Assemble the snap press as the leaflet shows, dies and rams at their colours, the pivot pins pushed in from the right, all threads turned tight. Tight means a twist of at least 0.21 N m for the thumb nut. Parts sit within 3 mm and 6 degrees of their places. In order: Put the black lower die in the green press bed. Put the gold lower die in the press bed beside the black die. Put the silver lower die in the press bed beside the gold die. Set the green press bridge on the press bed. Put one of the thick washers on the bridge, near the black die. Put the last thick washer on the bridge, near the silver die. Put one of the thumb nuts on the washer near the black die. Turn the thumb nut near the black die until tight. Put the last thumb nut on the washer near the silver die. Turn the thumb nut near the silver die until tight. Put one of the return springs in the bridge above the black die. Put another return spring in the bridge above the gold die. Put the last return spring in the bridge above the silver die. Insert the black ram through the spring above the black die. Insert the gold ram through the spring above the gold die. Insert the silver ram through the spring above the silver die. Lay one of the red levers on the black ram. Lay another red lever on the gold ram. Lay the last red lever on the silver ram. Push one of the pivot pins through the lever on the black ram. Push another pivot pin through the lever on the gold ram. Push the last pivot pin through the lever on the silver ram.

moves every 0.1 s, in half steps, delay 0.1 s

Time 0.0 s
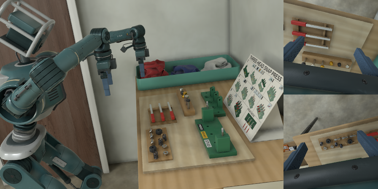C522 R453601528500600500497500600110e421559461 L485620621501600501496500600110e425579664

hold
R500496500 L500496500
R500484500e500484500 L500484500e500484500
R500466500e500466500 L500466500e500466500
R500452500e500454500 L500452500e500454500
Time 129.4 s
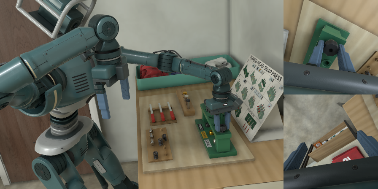C522 R474578433500600500537500593110e411546399 L562647505501600501401501485030e517590564

L500500500500608500500
L500500500500610500500
L500500500500612500500
L500500500500610500500e503490501
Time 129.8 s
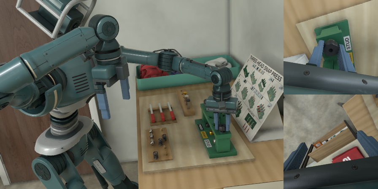C522 R474578433500600500537500593110e411546399 L562647505500600501415500552030e517590564

L500500500500612500500
L500500500500612500500
L500500500500612500500
L500500500500612500500
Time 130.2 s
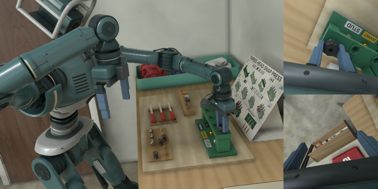C522 R474578433500600500537500593110e411546399 L562647504500600501479499598030e517588564

L499498503500612500500e502490504
L499498503500612500500
L499498503500612500500
L499498503500612500500
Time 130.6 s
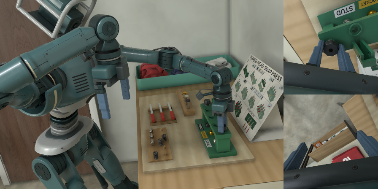C522 R474579433500600500537500593110e410546399 L562647504500600501565499576030e517587564

L499498503500612500500
L499498503500612500500e502492504
L499498503500610500500
L501498502500610500500
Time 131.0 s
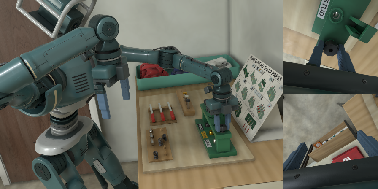C522 R474579433500600500537500593110e411546399 L562647504501600501600499503030e518587564

L501498502500610500500
L502498504500610500500e500494504
L502498504500612500500
L502498504500612500500
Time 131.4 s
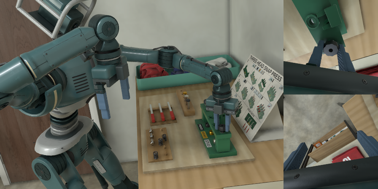C522 R474578433500600500537500593110e411546399 L562647504500600501578500438030e518586564

L501498502500612500500e501492502
L501498502500612500500
L501498502500612500500
L501498502499612498500
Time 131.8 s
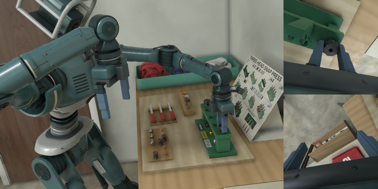C522 R474579433500600500537500593110e411546399 L562647504500600501507501400030e518585565

L501498502499610498500
L503498501500604500500e500490500
L503498501500564500500
L503498501500524500500
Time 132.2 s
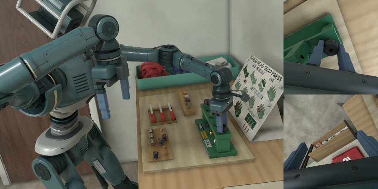C522 R473578433500600500537500593110e411546399 L562647505500600501435501424030e518584565

L501498502500504500500
hold
hold
L503498501500498500511
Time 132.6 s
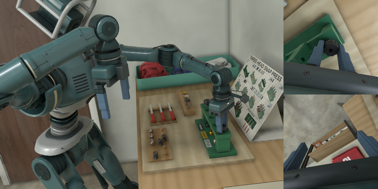C522 R474578433500600500537500593110e411546399 L562647505500600501433501426030e518584565

hold
L499498498
hold
L499500498500494500500
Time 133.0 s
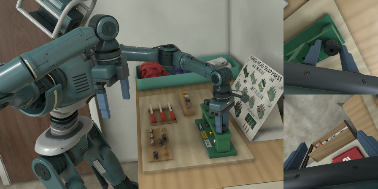C522 R474578433500600500537500593110e411546399 L562647505500600501433501425041e518584565

L500500500500456500500
L500500500500414500500
L500500500500392500500
L500500500500388500500
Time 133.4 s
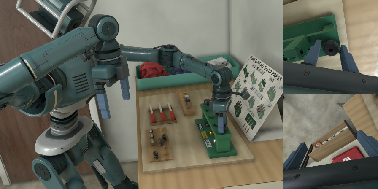C522 R474578433500600500537500593110e411546399 L562647505500600501479501402041e518585565

L500500500500388500500e500500500
L498502501500388500500
L500500500500388500500
L500500500500390500500
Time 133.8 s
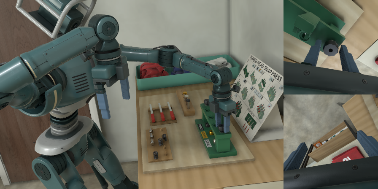C522 R474578433500600500537500593110e411546399 L562647505501600501558500418041e518586565

L500500500500390500500e500500500
L500500500500388500500
L501500502500388500500
L500500500501388502500
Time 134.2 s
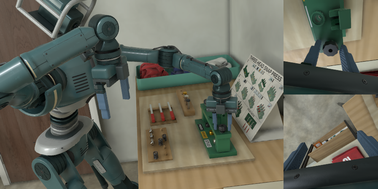C522 R474578433500600500537500593110e411546399 L562647505501600501597499475041e518586565

L500500500501388502500e499496498
L499500498500390500500
L500500500500390500500
L500500500498390501500
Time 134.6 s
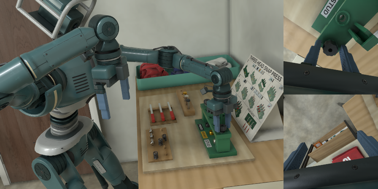C522 R474579433500600500537500593110e411546399 L562647505501600501584499554041e518586564

L500500500500388500500
L501500502500388500500
L500500500500390500500e499500503
L500500500500388500500
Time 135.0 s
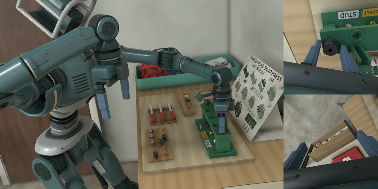C522 R474578433500600500537500593110e411546399 L562647505500600501507499600041e517588565

L500500500500390500500
L500500500500388500500
L500500500500390500500e500502500
L500500500500388500500
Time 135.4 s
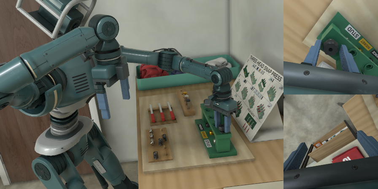C522 R474578433500600500537500593110e411546399 L562647505501600501440500580041e517589565

L500500500500390500500
L500500500500388500500
L500500500500390500500e499504498
L500500500500396500500
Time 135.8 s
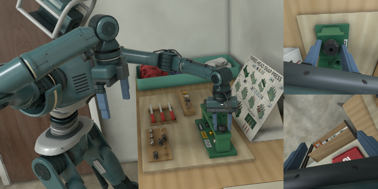C522 R474578433500600500537500593110e411546399 L562647505500600501401500512041e517590564

L500500500500434500500
L500500500500476500500
L500500500500496500500
L500500500500500500460
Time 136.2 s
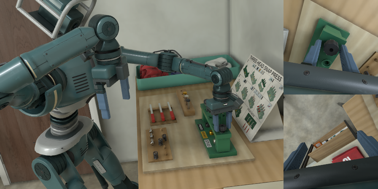C522 R474578433500600500537500593110e411546399 L562647505500600501404501472041e517591564

hold
hold
hold
L500500500500508500500
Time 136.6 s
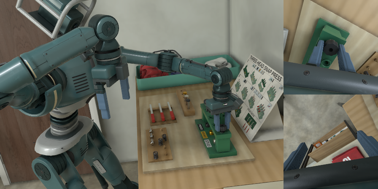C522 R473578433500600500537500593110e411546399 L562647505500600501404500472031e517591564

L500500500500546500500
L500500500500586500500e502488504
L500500500500608500500
L500500500500610500500
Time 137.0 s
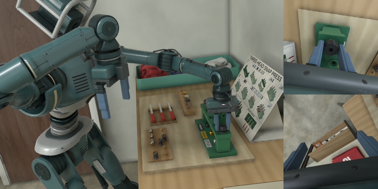C522 R474578433500600500537500593110e411546399 L562647505500600501403500524031e517589564

L500500500500612500500
L500500500500612500500
L500500500500610500500e500492504
L500500500500610500500
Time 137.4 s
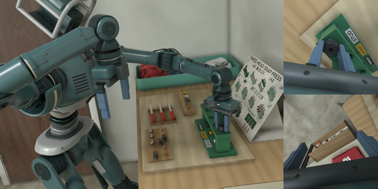C522 R474578433500600500537500593110e411546399 L562647505500600501443499582031e517589564

L500500500500610500500
L498500501500612500500
L499500503500610500500e503490503
L499500503500610500500
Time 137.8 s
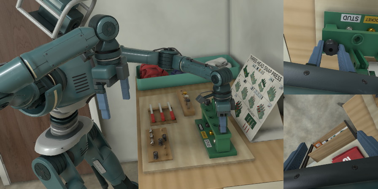C522 R474579433500600500537500593110e411546399 L562647504501600501531499595031e518587564

L499500503500610500500
L499500503500612500500
L499500503500612500500
L499500503500612500500
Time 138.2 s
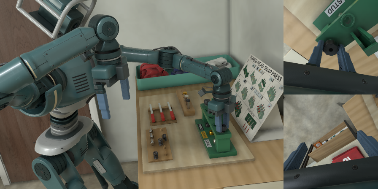C522 R474579433500600500537500593110e411546399 L562647504501600501590499543031e518587565

L499500503500610500500e503492501
L499500503500610500500
L501500502500610500500
L502498504500612500500
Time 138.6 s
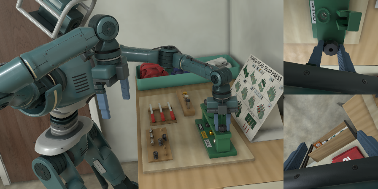C522 R474578433500600500537500593110e411546399 L562647504501600501596500473031e518586565

L502498504500612500500
L502498504500612500500e501494502
L502498504500610500500
L501498502500610500500
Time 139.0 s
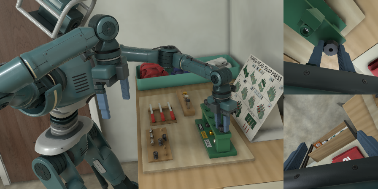C522 R474578433500600500537500593110e410545399 L562647504500600501537500407031e518586565

L501498502500612500500e502492499
L501498502500612500500
L503498501500610500500
L503498501500604500500
